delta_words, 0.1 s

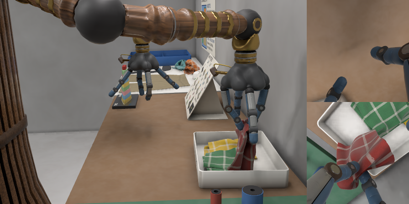R 249 332 964, 1 100 0, 100 -1 -4, 1, tips 0 -9 180, 116 0 177, 0 12 182, -116 0 177. L -52 349 1458, 0 100 0, -30 0 95, 70, tips 0 45 179, 144 0 159, 0 -45 179, -146 0 158. Base. Camera 522, -1 26 97, 100 4 0

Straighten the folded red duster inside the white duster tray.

R left 7 up 9 away 3 tipaway 0 close 1t500528481i500500500m500457468r500500501 L right 0 open 1t500500500i503500497m500501500r501500500 B500500500
